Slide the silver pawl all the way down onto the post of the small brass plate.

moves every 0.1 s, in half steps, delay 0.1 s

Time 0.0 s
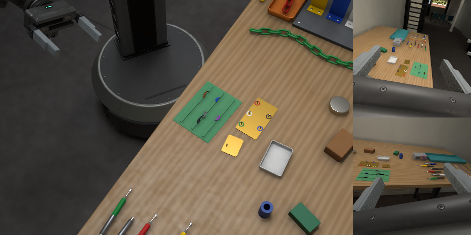C559 R443695415570507429436462434110e350723495 L573668462457507410410507543110e625681582

hold
R505502498503504499500
R513504496504508500489
R525506491507514499500
R538508488512520499492
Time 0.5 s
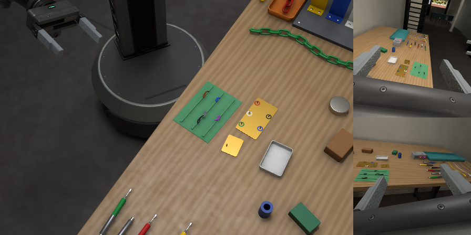C559 R446695414566509425432464436099e354726493 L573668462457507410410507543110e625681582

R548510486517528498500
R552512487517532498491
R548510489514526498500
R538508493512518499500
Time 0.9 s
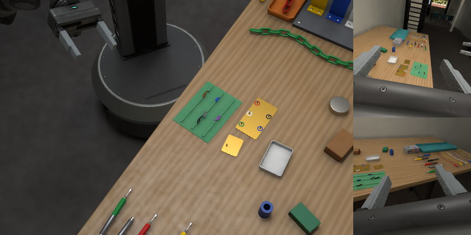C559 R455698411551516415420471447082e375736484 L573669462457507410410507543110e625681582

R525506495509514500500
R521506495507512499500
R521502495505512498500
R522502496505512498500
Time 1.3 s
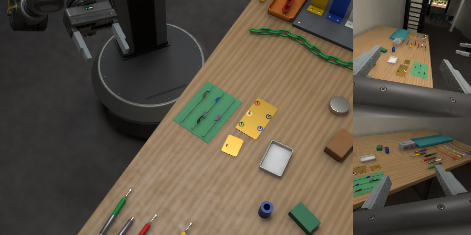C559 R460698410543521412416474453082e397745487 L573668462457507410410507543110e625681582

R516506499504508500500
Re576504515
Re513492480
Re503488463
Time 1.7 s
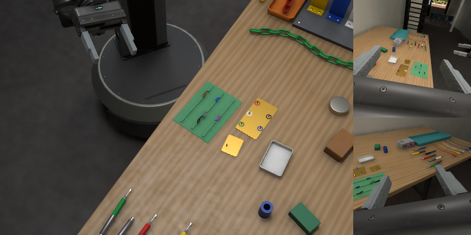C559 R463699410540522411414475455082e419749496 L574669463457507410410507543110e625681582

Re506484454
R501500498e507482456
Re504484466
Re504484466
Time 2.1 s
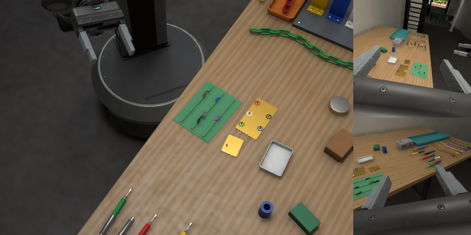C559 R463699410540522411414475455082e422746488 L574669462457507410410507543110e625681582

R503502499503500499491e493480458
R518504496505506498500e441462419
R527508492509514500500e434460418
R532514490509518500500e476470447
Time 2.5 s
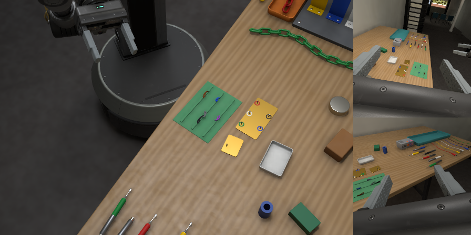C559 R465699410536524410412477459073e414740475 L573668462457507410410507543110e625681582

R540516492513518498491e526482475
R558516492515522497500e554480474
R574518489517528498491e563468461
R585522488519532499500e563454449
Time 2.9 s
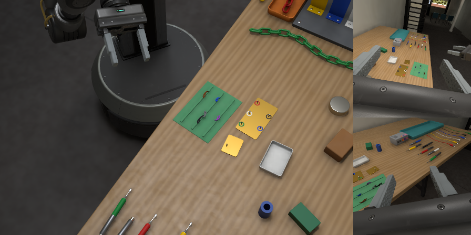C559 R476703408522533408406482471054e423735468 L573668463457507410410507543110e625681582

R588526487519532499492e564448450
R591532489519532499500e566442451
R591536489517528498491e551432445
R591542486514526498500e550430452
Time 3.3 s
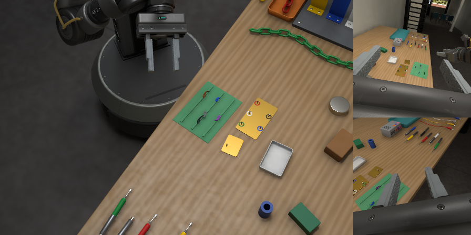C559 R495709405501544410401485491037e435722457 L573668462457507410410507543110e625681582

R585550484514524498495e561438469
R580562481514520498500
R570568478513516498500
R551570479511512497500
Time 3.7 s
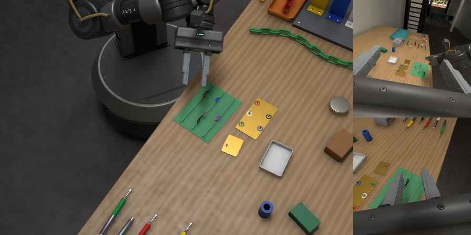C559 R511721401487552415401485507032e448710452 L573669462457507410410507543110e625681582

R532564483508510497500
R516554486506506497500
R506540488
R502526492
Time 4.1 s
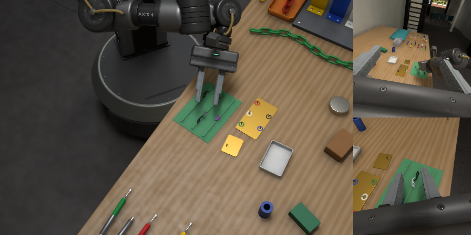C559 R515732398482555418402486512032e452706451 L573668462457507410410507543110e625681582

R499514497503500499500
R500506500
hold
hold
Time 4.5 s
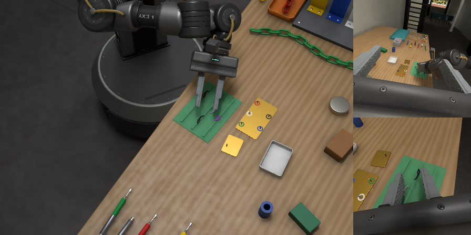C559 R515734397482556419402487512032e452706451 L573668462457507410410507543110e625681582

R502500501503492499500
R504500500506484501500
R506500501512474502500
R509498500515468501504
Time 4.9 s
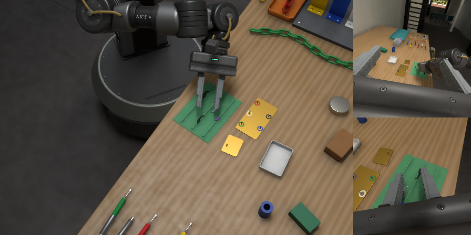C559 R516734397490559420401486501032e449707451 L573668462457507410410507543110e625681582

R508498502518464500500
R510500503518464500500
R510502503518464500500
R510502503518462500506
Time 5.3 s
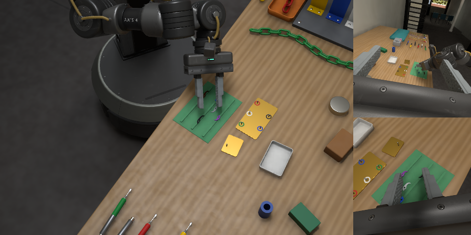C559 R518734398509569428404487475036e445711452 L573668462457507410410507543110e625681582

R510502503518462500500
R509506505518464500500
R508508506518464500500
R505508507520464501500e519512519
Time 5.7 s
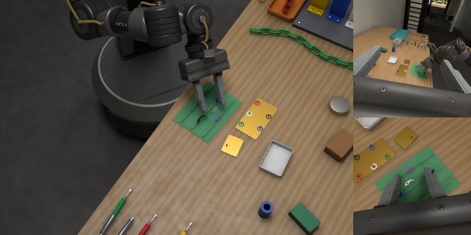C559 R520735399526577442414491449042e446714454 L573668462457507410410507543110e625681582

R506506505520464501500e531510523
R503508506518466500500e537504524
R503508506513472500500e534500518
R502506505511478501500e529496513
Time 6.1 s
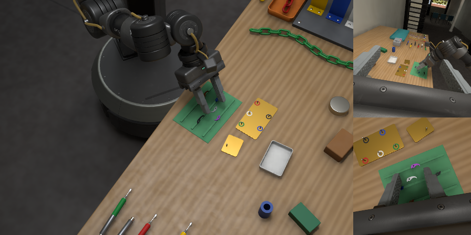C559 R521736400538583460429498430042e452715458 L573669462457507410410507543110e625681582

R501502503506486501500
Re513498509
R500500500500498500500
hold
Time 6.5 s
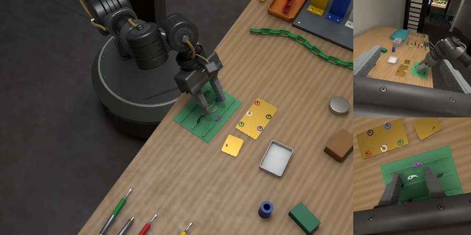C559 R521736400540585465434500425042e455715460 L573668462457507410410507543110e625681582

hold
R501504498500500500486
R503510499e496506503
R503514499500502500500e495512506
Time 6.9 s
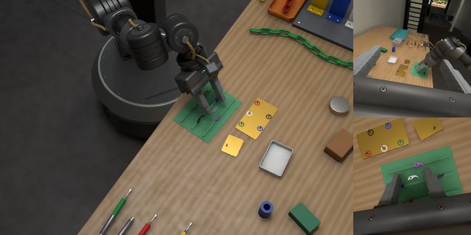C559 R521737400540585465434500425042e454715460 L573669462457507410410507543110e625681582

R503514499e494514508
R500512500500502500500
R499510502
R500506500
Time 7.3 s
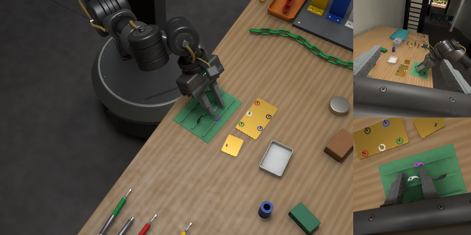C559 R522740400539585465433500426028e453717461 L573668462457507410410507543110e625681582

hold
hold
hold
R499502502
R499504502
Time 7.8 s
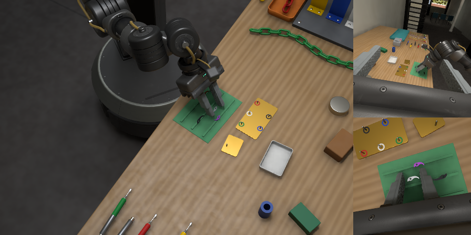C559 R522740400539585465433500426028e453717461 L573668462457507410410507543110e625681582

hold
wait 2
R500500500500500500493
hold
hold
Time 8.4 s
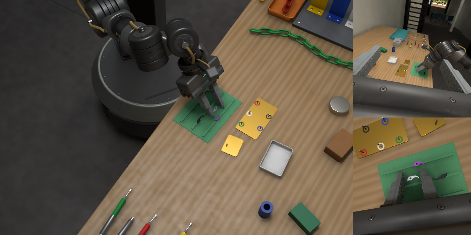C559 R522741400540585465433500426025e452718461 L573668462457507410410507543110e625681582

hold
R498502499500500500496
hold
hold
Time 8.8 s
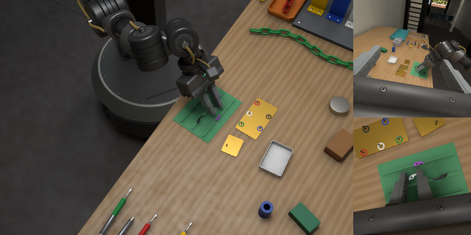C559 R522741400540585464433500426017e452718461 L573668463457507410410507543110e625681582

hold
hold
hold
hold
R501500498497500496500
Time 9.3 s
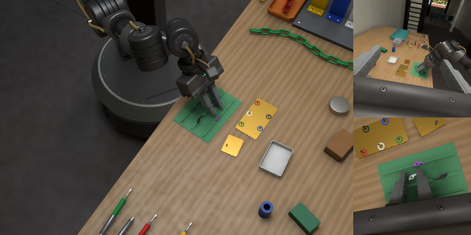C559 R522741400540585465433500426017e452718461 L573668463457507410410507543110e625681582

R504498497493500492500
R505498494489502487500
R507498495487500486500
R509498496485500485500
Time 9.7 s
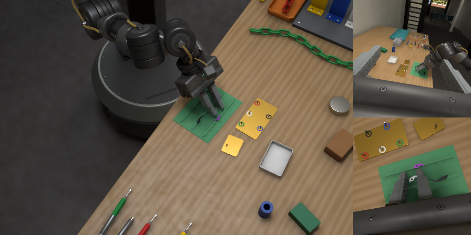C559 R523740399545579459433500426018e446722461 L573668462457507410410507543110e625681582

R513498498487500486500
R509500500489500487500
R506500501492500489500
R502502501497504494500
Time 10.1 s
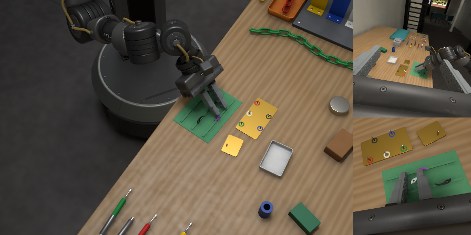C559 R524740399551571453432500426018e438725461 L573668463457507410410507543110e625681582

R497502501499510497500
R493502501500518500500
R490500502500522500500
R490500502500518500500
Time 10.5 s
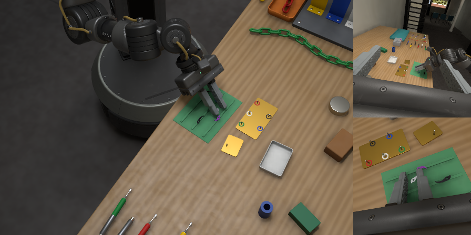C559 R523740399547571447425500434018e436726461 L573669463457507410410507543110e625681582

R493500501500512500500
R497500501500508500500
hold
hold
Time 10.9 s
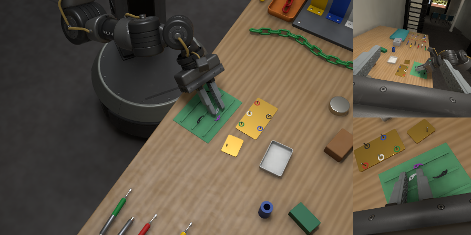C559 R523740400543571444421500439018e436726461 L573668462457507410410507543110e625681582

hold
R498498499498510499500
R498498499498520499500
R501498498498530499500
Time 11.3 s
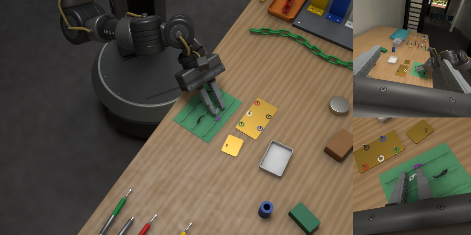C559 R522740399540570441417500444018e435725460 L573668462457507410410507543110e625681582

R503498499496536498500
R500500500496540498500
R498500499496538500495
R498500499496536500500
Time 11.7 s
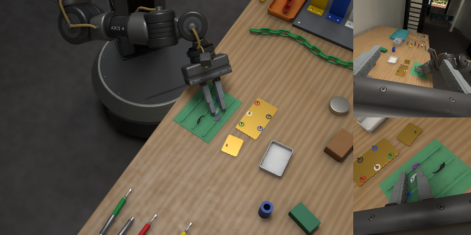C559 R523740399524568431405500467018e437720455 L573668462457507410410507543110e625681582

R498498499496532498500
R500498500498522499500
R502498501500514500500
hold
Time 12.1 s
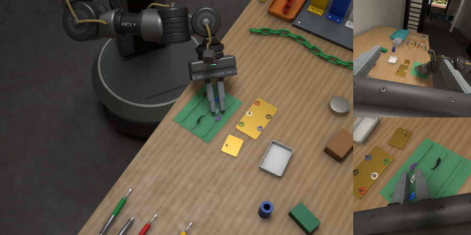C559 R523740399512567427401500484013e441715453 L573668462457507410410507543110e625681582

R499500502500502500500
hold
R498500499
hold
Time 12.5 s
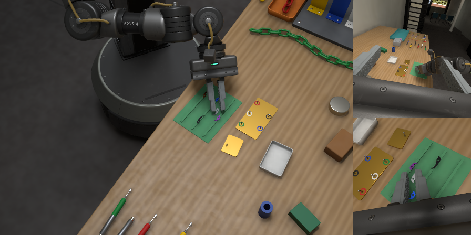C559 R523740399511567427401500485013e441715453 L573668462457507410410507543110e625681582

hold
R500504500
R500506500
hold
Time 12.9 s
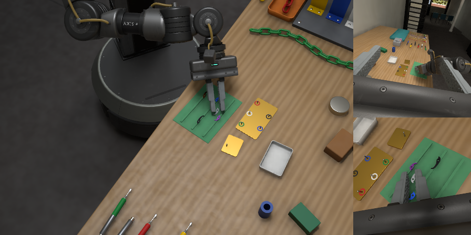C559 R523740399511567427401500485013e441715453 L573668463457507410410507543110e625681582

R500502500
R500502500500500500496
hold
hold
R498502499500500500497
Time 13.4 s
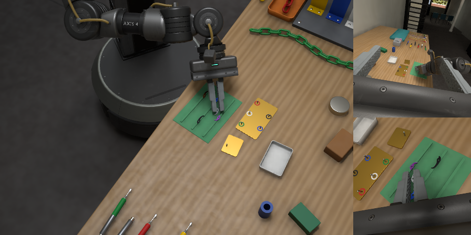C559 R523740399511567426401500485007e441715453 L573668463457507410410507543110e625681582

hold
R500502500500500500508
hold
hold
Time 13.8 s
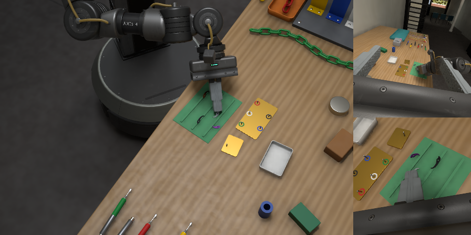C559 R523740399511567426401500485000e441715453 L573668463457507410410507543110e625681582

hold
hold
hold
hold
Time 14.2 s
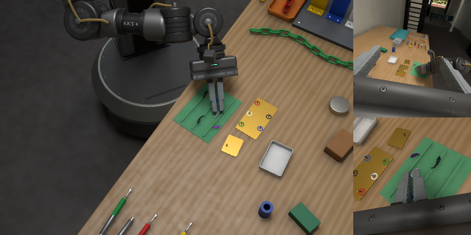C559 R523740399511567426401500485006e441715453 L573668463457507410410507543110e625681582

hold
R500502500502500501503
R500502500502500501503
R500502500500500500500
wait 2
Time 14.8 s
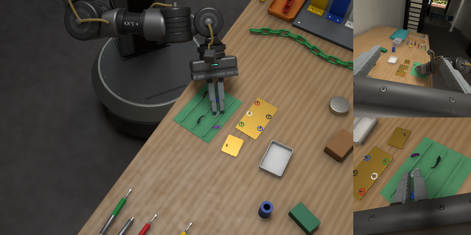C559 R523740399511567426401500485008e441715453 L573668463457507410410507543110e625681582

hold
R499502497500500500503
R501502498500500500503
R500502500500500500503
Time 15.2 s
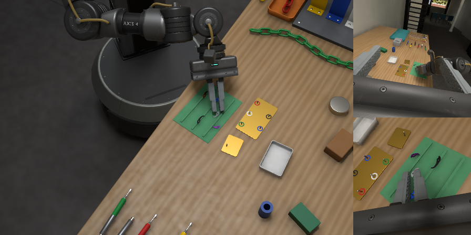C559 R523740399511567426401500485011e441715453 L573668463457507410410507543110e625681582

R500502500502500501495
hold
hold
R500498500504496502500
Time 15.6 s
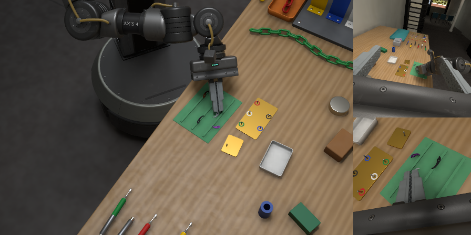C559 R523740399511567427401500485002e441715453 L573668463457507410410507543110e625681582

R500494500509492505508
R501490498516484508500
R503490499522478514516
R501492498526476516500
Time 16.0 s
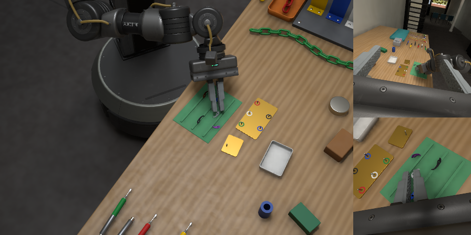C559 R523739399513573433403497477016e445718457 L573668462457507410410507543110e625681582

R501494498526474516508
R498496499527474514500
R498496499527476514510
R498498499526476516500
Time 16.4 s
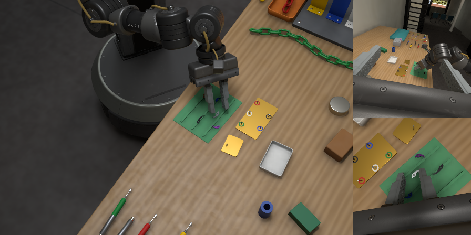C559 R523738399516586451409493459032e455718462 L573668462457507410410507543110e625681582

R498496499526476516500
R496498498526476516500
R496498498526476516500
R494500499526474516500
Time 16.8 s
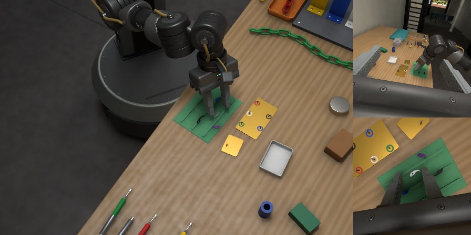C559 R522738398512595470418492443036e464709461 L573668462457507410410507543110e625681582

R494500499526474516500
R494500499526476516500
R495500497525476513500
R496502498521480511500e505420464
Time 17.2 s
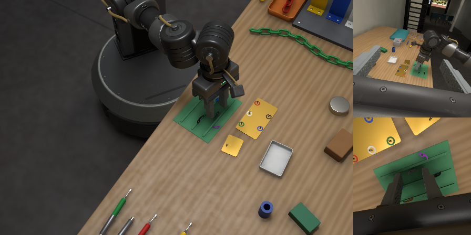C559 R521738398505599489431496428036e467695455 L573668462457507410410507543110e625681582

R496504500516486508500
R497502501508492506500e501448480
R499502502505496503500
R500500500502498501500
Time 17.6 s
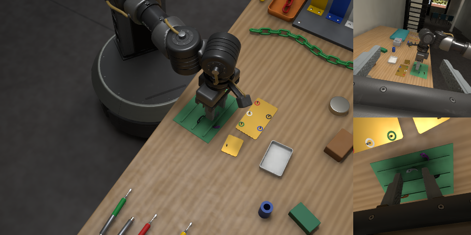C559 R521739398500600499438499422036e468684451 L573668462457507410410507543110e625681582

hold
hold
hold
R497504501500502500494e497496496
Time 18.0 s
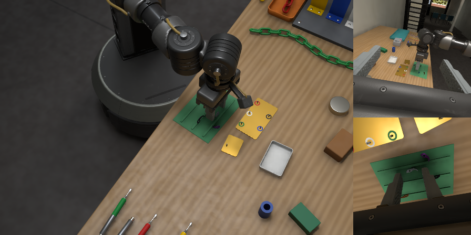C559 R521739398500600500438500421036e468684451 L573668462457507410410507543110e625681582

R497508501500504500500e496494495
R497510501500508500500e497496496
R500510500500508500500e498498499
R500510500500506500500e498498499
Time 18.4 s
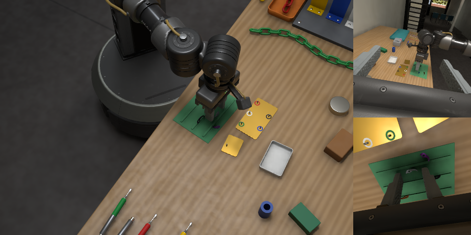C559 R521741398500600500436500424036e468683450 L573668462457507410410507543110e625681582

R500508500500506500500
hold
hold
hold
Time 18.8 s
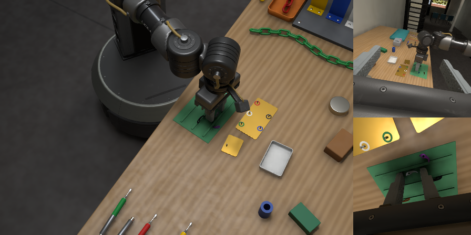C559 R521742398500600500433500426030e468683450 L573668462457507410410507543110e625681582

R499500502500500500496
hold
R500500500500500500495
hold
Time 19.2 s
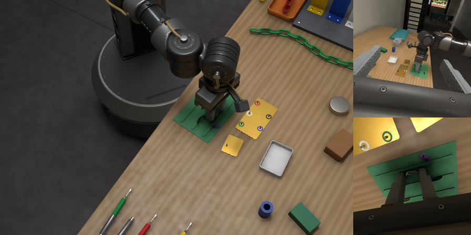C559 R521742398500600500433500426022e468683450 L573668462457507410410507543110e625681582

R500500500500500500496
hold
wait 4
R500496500500506500500
R500490500500514500500e501494498
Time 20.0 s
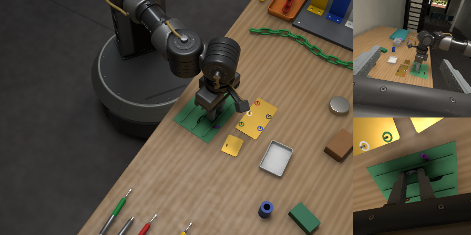C559 R521742398500600500432500427021e468683450 L573668462457507410410507543110e625681582

R501488503500524500500e502488496
R501490503500532500500e501494498
R504492502500536500500
R507494504500538500500
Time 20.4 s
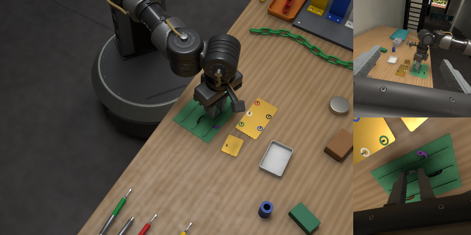C559 R521740398500600500419500442021e468682450 L573668462457507410410507543110e625681582

R509496505500538500500
R511498506500536500500
R512500502500536500500
R512502502500536500500
